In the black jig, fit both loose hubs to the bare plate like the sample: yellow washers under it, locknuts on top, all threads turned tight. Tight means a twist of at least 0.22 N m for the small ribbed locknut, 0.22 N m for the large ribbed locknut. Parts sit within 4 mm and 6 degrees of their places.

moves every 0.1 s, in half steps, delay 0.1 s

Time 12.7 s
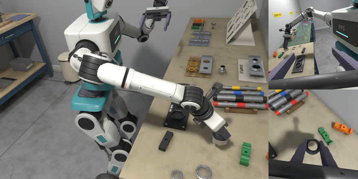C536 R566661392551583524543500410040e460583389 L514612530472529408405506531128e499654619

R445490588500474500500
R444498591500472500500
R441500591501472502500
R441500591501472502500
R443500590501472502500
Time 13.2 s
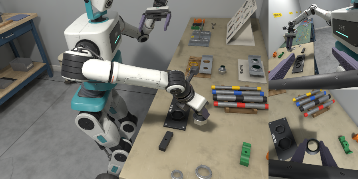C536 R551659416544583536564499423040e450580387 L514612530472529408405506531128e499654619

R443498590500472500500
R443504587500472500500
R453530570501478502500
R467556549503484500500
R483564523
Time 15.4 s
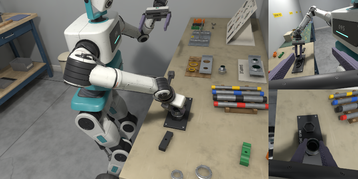C536 R536677441533583546581500442041e453584386 L514612530472529408405506531128e499654619

hold
hold
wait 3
R498482497
R494460492
R490438487
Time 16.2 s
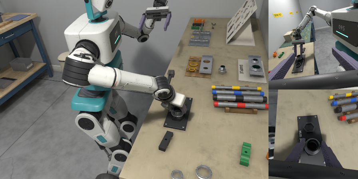C536 R536673440533583546581500442055e450583386 L514612530472529408405506531128e499654619

R488424484
R489432486
R493452491
R496476495
hold
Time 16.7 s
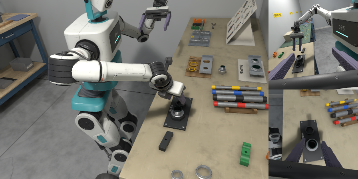C536 R533658437533583546581500442055e442581385 L514612530472529408405506531128e499654619

R500500500
hold
hold
R499500496500502500500e495508496
R498500484498506501500e487514493
R494498466498512501500e475518491
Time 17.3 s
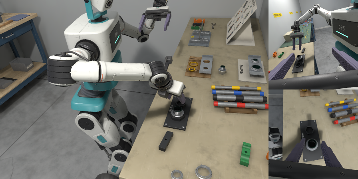C536 R533658435534583545580500440055e441582384 L514612530472529408405506531128e499654619

R494500449497518502500e466526489
R492502438494524502500e459536486
R490504429492530503500e455550484
R490508422495534504500e456562486
R494514421495538504500e463572488
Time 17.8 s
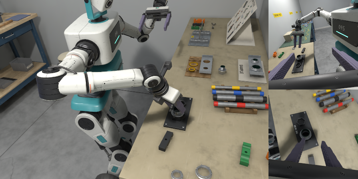C536 R530659418541585532563499423055e429594380 L514612530472529408405506531128e499654619

R501518426495544504500e473580491
R509518433496546501500
R517516441499548498500e497592500
R528512451499548496500e514596505
R537508463499546496500e532588508
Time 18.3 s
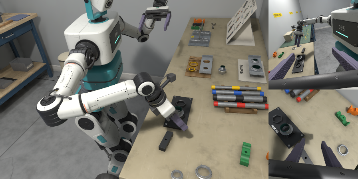C536 R534663401551585511526498403055e427619380 L514612530472529408405506531128e499654619

R542500475499544493500e543578513
R546490484501540489500e545568516
R545484493501536489500e548556516
R542480495501530489500e548542516
R536480500503524490500e538530513
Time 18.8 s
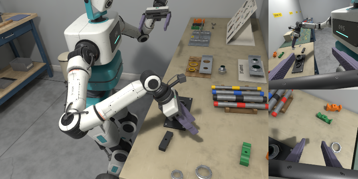C536 R546660397559580493490499400055e439636384 L514612530472529408405506531128e499654619

R524484502501516492500e529520511
R514488502501510494500
hold
hold
hold
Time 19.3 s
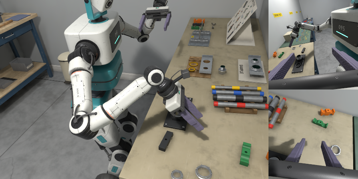C536 R549658397561578489482500402055e444639385 L514612530472529408405506531128e500654619

hold
L523512500504492499460
L550526499508484497460
L577540498510476497460
L596550499515470496500
L604556500518468497460
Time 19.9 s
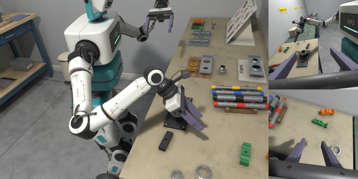C536 R549658397562578489482500402055e444639385 L526619530485535407402506518094e499653621

L607556501519466498460
L607556501517464499474
L608554502517464499500e513494490
L606554503517464502500
L605556502516464505500
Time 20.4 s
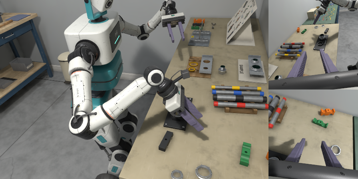C536 R549658397561578489482500402055e443639385 L555634530513550414401506488045e502651620

L605556502516464505500
L605554505516464505500
L605554505516464508500
L605554505515464509500
L602554504513464510500
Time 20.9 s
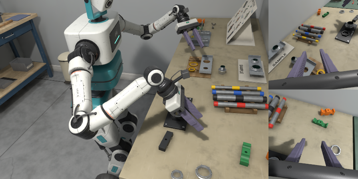C536 R549658397561578489482500402055e443639385 L584649531534563431409503458045e510648612

L602554504513464510500e538490445
L601554503513464513500
L592554502510466513500
L566550497506478508500
R500500500 L537544489504490502500
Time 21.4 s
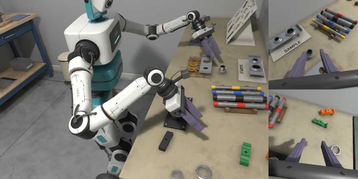C536 R549658397561578489482500402055e444639385 L609664532544574450426500433045e519644598

L515526491502496499500
hold
hold
hold
L508516494
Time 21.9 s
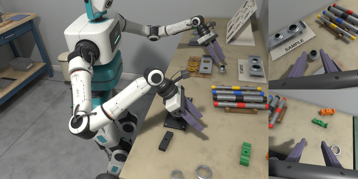C536 R549658397562578489482500402055e443639385 L612669530546575452427500431045e520644596

L513530487
L513538485
L513534485
L511530489
L508524491
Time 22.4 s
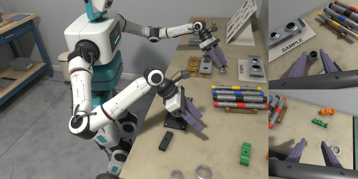C536 R549658397561578489482500402055e443639385 L616677527545575452427500431045e520646592

L504514495500498500500
L502506499
L500500500
L500500500500500500460
L500500500500500500460
L500500500500500500460
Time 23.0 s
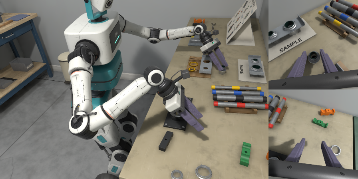C536 R549658397562578489482500402055e443639385 L617680526546575452428500431045e520646591

hold
L500500500500500500471
hold
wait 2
L500478500
L500452500
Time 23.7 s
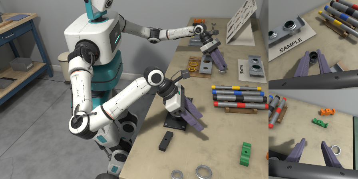C536 R549658397561578489482500402055e443639385 L616680526546575452428500431025e520646591

L496422495500502500500
L487410490500504500500e515470496
L464422467500508500500
L443448443500514500500
L428476430500520500500
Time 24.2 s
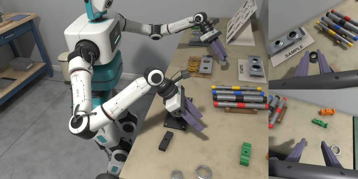C536 R549658397562578489482500402055e443639385 L611660521544575451425500434025e523640590

L421492424498522501500
L420502423498522501500
L420502423500520500500
L421500424500520500500
L420500423498522501500e497518470
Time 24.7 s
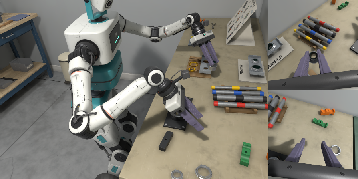C536 R549658397561578489482500402055e443639385 L590658501534575443414501449025e522645587

L421498424498522501500e496516465
L420498426500520500500
L420500426500520500500
L420502426500522500500
L420500426498522501500
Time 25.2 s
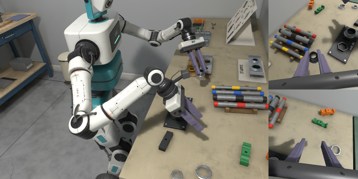C536 R549658397561578489482500402055e443639385 L568658480522575438406501467025e521647577

L420498426498520501500
L420498426500520500500
L424504428500520500500e492506448
L436530441500518500500
L454556457500512500500
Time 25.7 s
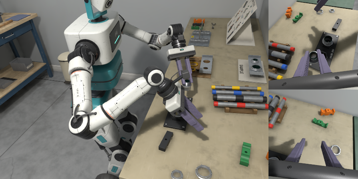C536 R549658397561578489482500402055e444639385 L547659460510575434401500486025e519649565

L476560478498506501500
L492552493
L500530500
hold
hold
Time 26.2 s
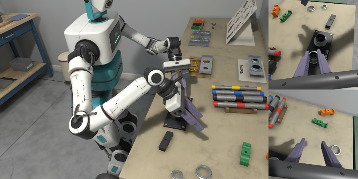C536 R549658397561578489482500402055e444639385 L542672456507575434401500490025e516654565

L501510502
L501520502
L500526500
L500524500
L500516500
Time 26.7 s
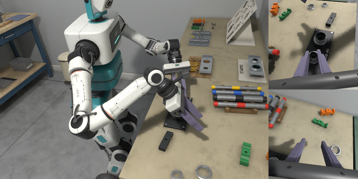C536 R549658397561578489482500402055e443639385 L542676456507575434401500490025e515656566

hold
hold
L500502500502500499514
hold
hold
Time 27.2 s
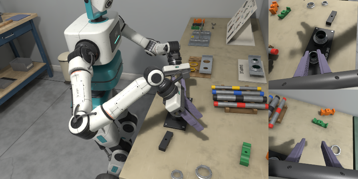C536 R549658397562578489482500402055e443639385 L542677456507575434401501490025e515656566

hold
hold
hold
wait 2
L501476507
L501452517500498500516
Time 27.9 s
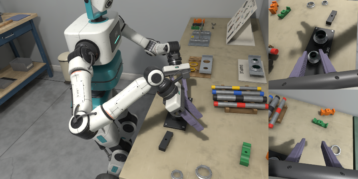C536 R549658397561578489482500402055e443639385 L542676457507575434401500490039e515656566

L507442542500492500500e512488521
L516446569501484502500e508494539
L525468592501474502500e499504561
L534490603501468502500e492512575
L536500609501466502500e484514578
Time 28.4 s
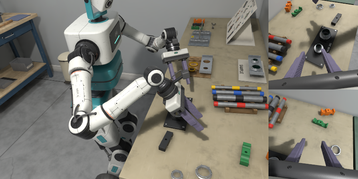C536 R549658397562578489482500402055e443639385 L547665476519575437404500472055e516655579

L537500610503464500500e482510575
L537502610503464500500e480508572
L537504610501464502500
L537502610501464502500
L535500610503464500500
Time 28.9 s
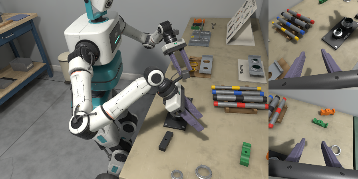C536 R549658397562578489482500402055e444639385 L558665507538576447419500441055e510658599

L535500610504466502500
L535502610502466503500
L536504611501464502500
L536508601501466502500e466498547
L531524562501478502500
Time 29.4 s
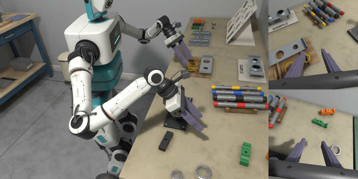C536 R549658397562578489482500402055e443639385 L567666536552577463442499418055e502656616

L525540519
L514530499502498499500
hold
L499500498
hold
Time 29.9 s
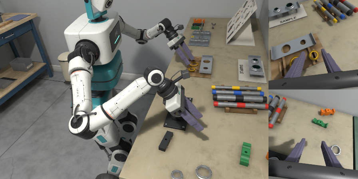C536 R549658397561578489482500402055e443639385 L570671538553577465446500416055e499657616

hold
hold
L506516495
L512532493
L514540492
L514536492
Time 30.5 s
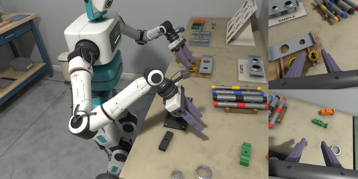C536 R549658397561578489482500402055e443639385 L572677537553577465446500416055e498659615

L513532490
L511526494
L505514496
L502504499
hold
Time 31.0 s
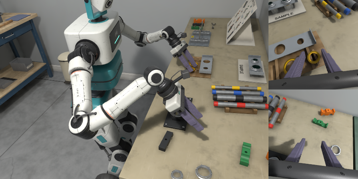C536 R549658397562578489482500402055e443639385 L575682536553577465446500416055e497661614

L500500500500500500460
L500500500500500500460
L500500500500500500460
hold
hold
L500500500500500500490
L500500500500500500490
L500500500500500500490
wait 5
L500478500
